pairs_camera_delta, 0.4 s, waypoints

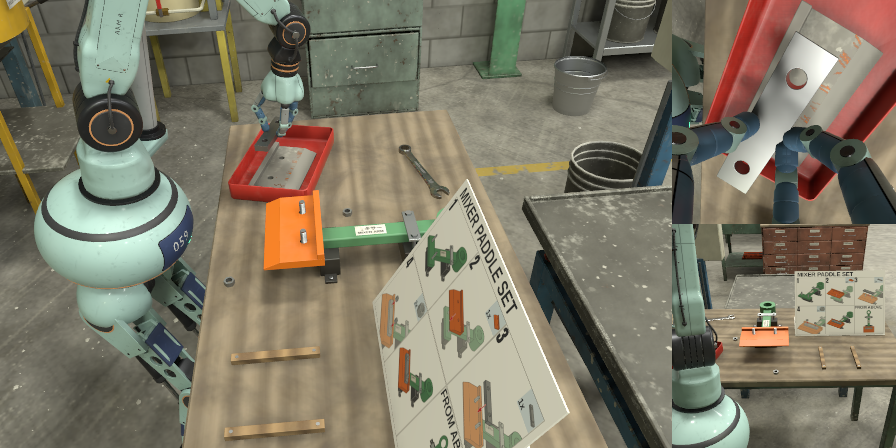R -133 -218 1340, -15 74 66, 95 28 -10, 13, tips 0 -30 146, 5 5 146, -5 5 146. Base. Camera 783, -4 -78 -62

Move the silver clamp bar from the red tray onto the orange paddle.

position x=+10 y=+17 z=-67 rotation rx=-4.3 ry=+26.7 rz=+17.8 grip=+16 thumb thumb_x=+0 thumb_y=+32 thumb_z=-16 index index_x=-32 index_y=-21 index_z=-33 middle middle_x=+33 middle_y=-21 middle_z=-33 | base forward=+0 left=+0 turn_left=+0.0
